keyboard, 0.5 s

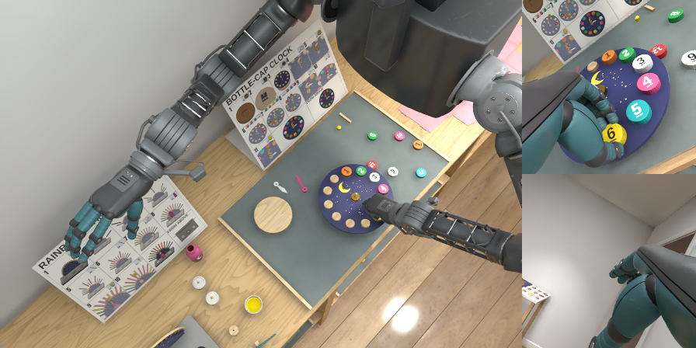R -329 790 233, -40 67 -62, -44 -74 -52, 96, tips 15 -12 123, 21 106 124, 4 106 125, -13 107 122. L 247 1379 479, 0 100 0, 72 0 -69, 23, tips 15 -26 124, 24 -64 125, 5 -65 125, -10 -43 56. Base. Camera 1439, -7 91 41, 100 8 0

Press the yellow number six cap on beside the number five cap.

L> d28 r22 w46 q2 z23 thumb -1 26 4 index 1 -20 3 middle 1 -19 3 ring 0 2 6
